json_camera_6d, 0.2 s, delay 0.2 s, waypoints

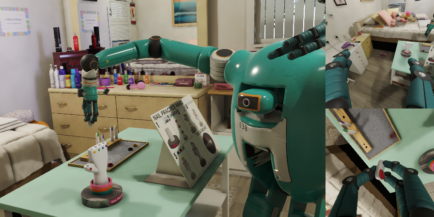R -304 44 1374, -10 94 34, 55 34 -77, 0, tips 0 -11 144, 12 15 147, -12 -3 142. L 248 -117 692, -91 39 12, 9 -8 99, 126, tips 0 75 145, 12 -74 147, -12 -74 147. Base. Camera 564, -5 -97 -23
{"right": {"position": [-0.304, 0.044, 1.374], "rotation": [0.831, -0.114, 0.545, 0.548, 0.335, -0.766], "gripper": 0.000, "thumb": [0.000, -0.011, 0.144], "index": [0.012, 0.015, 0.147], "middle": [-0.012, -0.003, 0.142]}, "left": {"position": [0.248, -0.117, 0.692], "rotation": [-0.402, -0.915, -0.041, 0.092, -0.084, 0.992], "gripper": 0.126, "thumb": [0.000, 0.075, 0.145], "index": [0.012, -0.074, 0.147], "middle": [-0.012, -0.074, 0.147]}, "base": [0.000, 0.000, 0.000]}

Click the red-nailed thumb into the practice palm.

{"right": {"position": [-0.305, 0.047, 1.272], "rotation": [0.823, -0.121, 0.556, 0.560, 0.337, -0.757], "gripper": 0.000, "thumb": [0.000, 0.002, 0.138], "index": [0.012, -0.009, 0.135], "middle": [-0.012, -0.008, 0.139]}, "left": {"position": [0.248, -0.118, 0.692], "rotation": [-0.390, -0.920, -0.034, 0.087, -0.074, 0.993], "gripper": 0.126, "thumb": [0.000, 0.075, 0.145], "index": [0.012, -0.074, 0.147], "middle": [-0.012, -0.074, 0.147]}, "base": [0.000, 0.000, 0.001]}
